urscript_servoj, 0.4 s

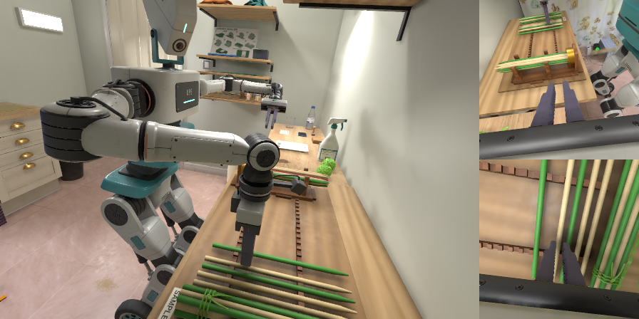R joints 92 68 -98 94 -90 84 -153, 464 -408 65, 0 0 -100, -1 -100 0, 13. L joints 102 75 -102 87 -32 81 -84, 441 282 217, -2 -82 -58, -100 2 0, 16. Torso joints 308. Base. Camera 495 -810 467, -16 91 -38, 98 20 8
servoj([1.6020, 1.1790, -1.7041, 1.6353, -1.5694, 1.4659, -2.6772]) # right
rq_move(228) # right
servoj([1.7801, 1.3064, -1.7888, 1.5203, -0.5654, 1.4151, -1.4742]) # left
rq_move(223) # left
set_torso([0.308])
set_base([0.000, 0.000, 0.0000])

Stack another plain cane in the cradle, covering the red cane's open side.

servoj([1.5683, 1.0637, -1.6966, 1.4588, -1.5609, 1.4430, -2.7379]) # right
servoj([1.7808, 1.3070, -1.7886, 1.5217, -0.5660, 1.4150, -1.4732]) # left
set_base([0.000, 0.000, 0.0001])
